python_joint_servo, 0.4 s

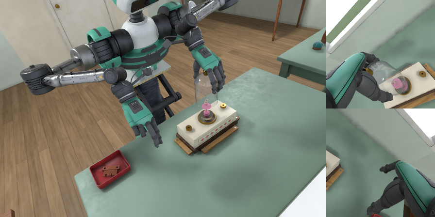R joints 115 74 -100 119 69 -68 50, 514 -269 184, -1 0 -100, 100 0 -1, 96, tips 15 -12 123, 24 102 126, 6 106 126, -10 40 66, -22 39 60. L joints 124 25 -99 103 76 -80 80, 519 -7 249, 0 0 -100, -100 0 0, 80, tips 15 1 124, 21 -93 125, 4 -93 126, -12 -88 122, -27 -90 109. Torso joints 219. Base. Camera 966 -426 674, -68 35 -64, 56 81 -16
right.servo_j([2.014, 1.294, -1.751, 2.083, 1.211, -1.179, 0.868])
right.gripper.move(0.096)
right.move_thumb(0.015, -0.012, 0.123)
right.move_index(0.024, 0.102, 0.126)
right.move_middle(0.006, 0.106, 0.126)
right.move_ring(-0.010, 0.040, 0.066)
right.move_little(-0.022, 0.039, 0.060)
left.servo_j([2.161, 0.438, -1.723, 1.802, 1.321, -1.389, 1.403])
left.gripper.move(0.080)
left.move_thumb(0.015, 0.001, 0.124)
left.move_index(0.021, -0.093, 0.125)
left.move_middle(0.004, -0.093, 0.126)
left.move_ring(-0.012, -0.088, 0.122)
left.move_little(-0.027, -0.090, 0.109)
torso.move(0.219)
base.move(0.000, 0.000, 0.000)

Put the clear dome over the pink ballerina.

right.servo_j([2.019, 1.296, -1.746, 2.086, 1.215, -1.184, 0.867])
right.move_index(0.024, 0.106, 0.124)
right.move_little(-0.021, 0.039, 0.060)
left.servo_j([2.076, 0.436, -1.818, 1.859, 1.192, -1.307, 1.510])
left.gripper.move(0.065)
left.move_thumb(0.016, -0.014, 0.125)
left.move_index(0.020, -0.083, 0.126)
left.move_middle(0.004, -0.087, 0.125)
left.move_ring(-0.012, -0.086, 0.121)
torso.move(0.218)
